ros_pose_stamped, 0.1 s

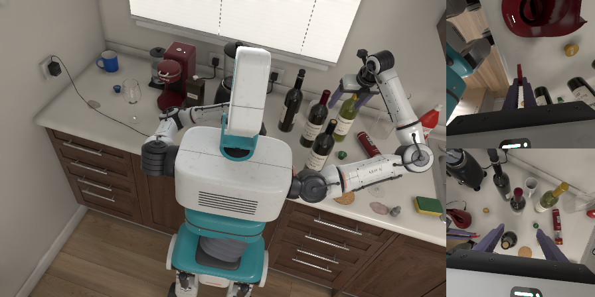R 423 -363 340, 33 6 -94, 17 -99 0, 90. L 307 -117 105, -6 -46 -88, 99 -13 0, 11. Base. Camera -598 -1 1114, 67 4 -74, 15 -98 8
right_pose: {position: {x: 0.4229, y: -0.3633, z: 0.3396}, orientation: {x: -0.981, y: -0.085, z: -0.171, w: 0.014}}
right_gripper: {position: 0.0900}
left_pose: {position: {x: 0.3066, y: -0.1168, z: 0.1049}, orientation: {x: 0.729, y: 0.640, z: -0.182, w: 0.159}}
left_gripper: {position: 0.0113}
base: {forward: 0.0000, left: 0.0000, turn_left: 0.000}

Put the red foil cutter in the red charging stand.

right_pose: {position: {x: 0.4229, y: -0.3633, z: 0.3394}, orientation: {x: -0.981, y: -0.085, z: -0.171, w: 0.014}}
left_pose: {position: {x: 0.3112, y: -0.1114, z: 0.1089}, orientation: {x: 0.728, y: 0.641, z: -0.187, w: 0.155}}
left_gripper: {position: 0.0000}
base: {forward: -0.0001, left: -0.0001, turn_left: 0.000}
